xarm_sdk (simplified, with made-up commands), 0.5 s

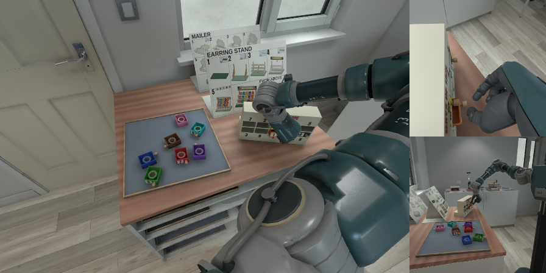R 181 -606 931, 24 -42 -88, -97 -11 -21, 4, tips 15 33 123, 16 60 124, 6 44 73, -10 40 65, -21 39 59. Base. Head -50 48. Camera 101 -67 1421, 43 -51 -74, -77 -64 0
arm.set_servo_cartesian([181.3, -606.2, 931.1, -166.4, -25.7, -89.5])
arm.set_gripper_position(36)
arm.move_thumb(15.4, 32.5, 123.0)
arm.move_index(15.9, 59.6, 123.9)
arm.move_middle(6.1, 43.6, 73.3)
arm.move_ring(-9.9, 40.5, 65.0)
arm.move_little(-21.1, 39.0, 58.7)
base.move(0.0, 0.0, 0.0)
head.move(-50.0, 47.7)

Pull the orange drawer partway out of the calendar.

arm.set_servo_cartesian([174.9, -607.9, 906.7, -175.7, -35.6, -67.2])
arm.set_gripper_position(108)
arm.move_thumb(15.7, 27.6, 124.4)
arm.move_index(15.3, 65.8, 125.3)
arm.move_middle(6.3, 43.6, 74.7)
arm.move_ring(-9.9, 40.5, 65.8)
arm.move_little(-21.4, 39.2, 59.5)
base.move(-0.1, 0.1, 0.0)
